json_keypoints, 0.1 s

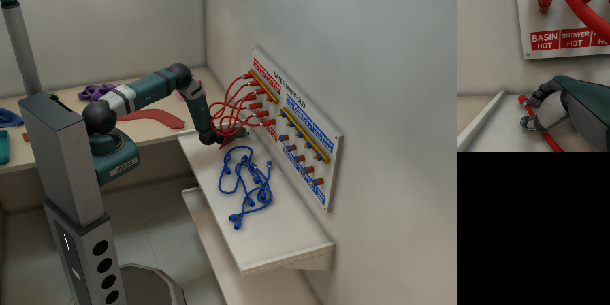R 743 12 798, 60 46 -65, 72 -67 18, 33, tips 15 23 125, 21 71 126, 4 71 125. Base. Camera -600 -1247 2046, 58 56 -59, 70 -72 0
{"arm": {"points": [671.1, -43.7, 876.5, 723.7, 29.9, 793.3, 761.9, -5.8, 802.9], "thumb": [15.5, 22.9, 124.7], "index": [21.1, 71.1, 125.6], "middle": [4.2, 70.9, 125.3]}, "base": [0.0, 0.0, 0.000]}

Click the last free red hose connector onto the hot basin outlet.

{"arm": {"points": [671.1, -43.5, 876.4, 723.5, 30.1, 792.9, 762.3, -6.2, 802.7], "thumb": [15.3, 22.3, 124.7], "index": [21.1, 70.8, 125.7]}, "base": [0.0, 0.0, 0.001]}
